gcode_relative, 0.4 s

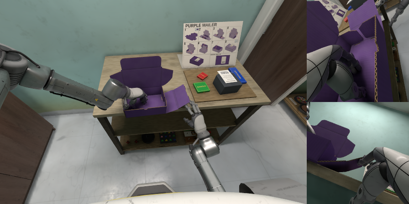R 541 -233 818, 87 34 -35, 38 -1 93, 104, tips 9 -10 133, 24 109 136, 6 118 134, -11 113 131. L 602 34 839, 6 2 -100, -53 85 -2, 44, tips 14 -20 134, 25 -80 135, 7 -80 135, -11 -80 131. Base. Head -5 52. Camera 124 -7 1477, 61 -6 -79, -9 -100 0

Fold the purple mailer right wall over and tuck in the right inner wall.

T1 G91 G1 X-6.7 Y28.7 Z41.0 A-0.9 B7.5 C2.0 S103.7
T1 M100 (index) 0.6 1.8 -0.8
T1 M100 (middle) 0.9 -4.9 1.1
T2 G91 G1 X-0.3 Y-0.3 Z0.2 A0.0 B0.0 C0.0 S28.6
